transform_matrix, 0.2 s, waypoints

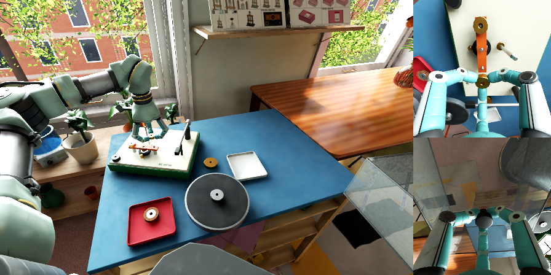R 398 -333 302, 0 0 -100, 0 100 0, 15, tips 0 -13 144, 14 10 144, -13 10 145. L 497 427 123, 0 0 -100, 72 70 0, 20, tips 0 19 132, 15 -8 132, -16 -9 132. Base. Head 24 38. Camera 105 35 533, 72 32 -62, 41 -91 0
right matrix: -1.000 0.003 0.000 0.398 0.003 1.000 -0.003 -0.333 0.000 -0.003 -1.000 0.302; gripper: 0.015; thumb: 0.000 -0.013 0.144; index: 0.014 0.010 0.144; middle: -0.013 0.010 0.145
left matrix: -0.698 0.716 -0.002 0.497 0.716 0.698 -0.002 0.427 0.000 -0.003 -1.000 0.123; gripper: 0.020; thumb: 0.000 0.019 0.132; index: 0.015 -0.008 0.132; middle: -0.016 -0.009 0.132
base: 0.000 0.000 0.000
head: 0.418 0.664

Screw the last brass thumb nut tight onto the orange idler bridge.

right matrix: -1.000 0.004 -0.003 0.398 0.004 1.000 0.000 -0.332 0.003 0.000 -1.000 0.304; gripper: 0.041; thumb: 0.003 0.015 0.124; index: -0.033 -0.015 0.083; middle: 0.032 -0.014 0.091
left matrix: -0.711 0.704 -0.003 0.497 0.704 0.711 -0.003 0.426 0.000 -0.004 -1.000 0.119; gripper: 0.005; thumb: 0.000 0.014 0.129; index: 0.008 -0.004 0.127; middle: -0.008 -0.005 0.127
base: 0.000 0.000 -0.001
head: 0.407 0.664
